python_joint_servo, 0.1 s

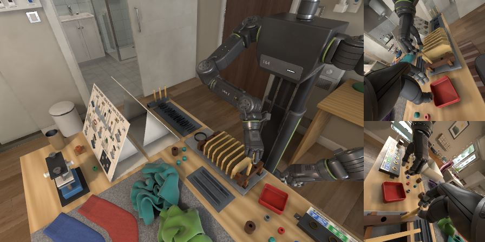R joints 60 8 -86 92 36 -54 35, 436 166 158, 10 8 -99, 56 82 12, 9, tips 11 29 104, 20 47 105, 6 54 106, -9 36 46, -18 33 45. L joints 85 78 -115 106 115 -34 -55, 404 309 143, 0 -1 -100, -47 88 -1, 25, tips 13 -21 105, 20 -57 106, 6 -58 105, -9 -34 55, -18 -32 50. Torso joints 816. Base. Camera 917 368 734, -46 -61 -65, -79 61 -2
right.servo_j([1.055, 0.136, -1.505, 1.614, 0.632, -0.939, 0.619])
right.gripper.move(0.009)
right.move_thumb(0.011, 0.029, 0.104)
right.move_index(0.020, 0.047, 0.105)
right.move_middle(0.006, 0.054, 0.106)
right.move_ring(-0.009, 0.036, 0.046)
right.move_little(-0.018, 0.033, 0.045)
left.servo_j([1.482, 1.361, -2.008, 1.848, 2.002, -0.599, -0.962])
left.gripper.move(0.025)
left.move_thumb(0.013, -0.021, 0.105)
left.move_index(0.020, -0.057, 0.106)
left.move_middle(0.006, -0.058, 0.105)
left.move_ring(-0.009, -0.034, 0.055)
left.move_little(-0.018, -0.032, 0.050)
torso.move(0.816)
base.move(0.000, 0.000, 0.000)

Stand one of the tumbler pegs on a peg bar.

right.servo_j([1.061, 0.248, -1.486, 1.735, 0.649, -0.968, 0.622])
right.gripper.move(0.020)
right.move_thumb(0.012, 0.024, 0.104)
right.move_index(0.020, 0.054, 0.105)
right.move_middle(0.006, 0.058, 0.105)
right.move_ring(-0.009, 0.034, 0.051)
right.move_little(-0.017, 0.034, 0.046)
left.servo_j([1.482, 1.360, -2.008, 1.849, 1.999, -0.599, -0.959])
left.move_thumb(0.012, -0.021, 0.105)
left.move_ring(-0.009, -0.034, 0.054)
